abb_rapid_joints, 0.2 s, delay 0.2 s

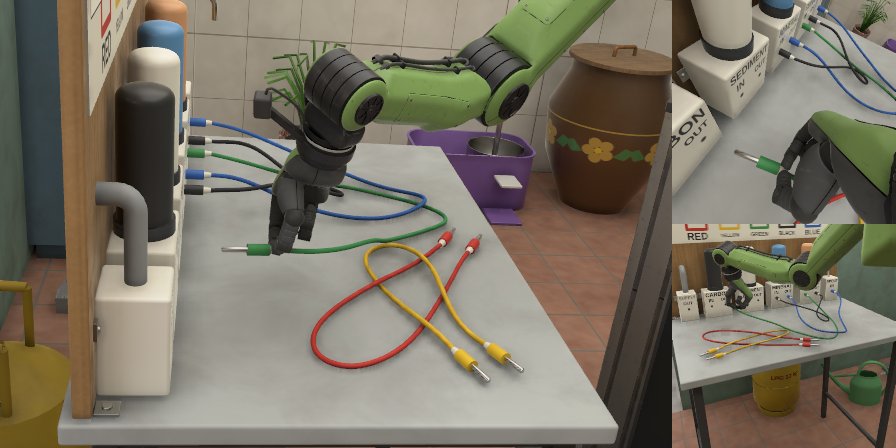R joints 34 23 67 -105 132, 562 -414 841, 41 7 -91, -71 -61 -37, 0, tips 18 36 106, 19 53 108, 7 45 63, -10 42 56. Torso joints 720. Base. Camera 1356 91 1317, -80 -43 -41, -51 85 9
MoveAbsJ [34.0,22.7,67.1,-104.7,132.0], vmax, fine, tool0;
g_MoveTo 0.0;
Set_thumb [17.6,36.4,106.4];
Set_index [19.2,52.7,107.9];
Set_middle [6.6,44.9,63.0];
Set_ring [-9.9,42.3,55.7];
Set_torso [720.2];
Set_base [0.0,0.0,0.0];

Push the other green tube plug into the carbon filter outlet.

MoveAbsJ [44.0,22.2,45.5,-95.5,133.7], vmax, fine, tool0;
g_MoveTo 0.5;
Set_thumb [19.8,53.4,96.0];
Set_index [22.2,37.1,97.5];
Set_middle [6.6,45.0,63.0];
Set_ring [-9.9,41.9,56.3];
